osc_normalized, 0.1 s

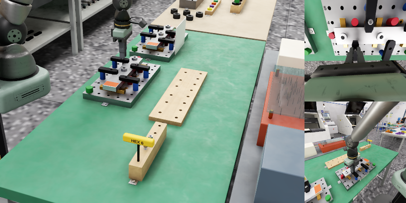R 401 -217 909, 0 0 -100, -91 -41 0, 10. Base. Camera -693 -1235 1547, 68 53 -50, 63 -78 3

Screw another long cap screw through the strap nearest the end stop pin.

[0.000, 0.000, 0.000, 0.000, -0.001, -0.327, 1.00, 0.000, 0.000, 0.000]
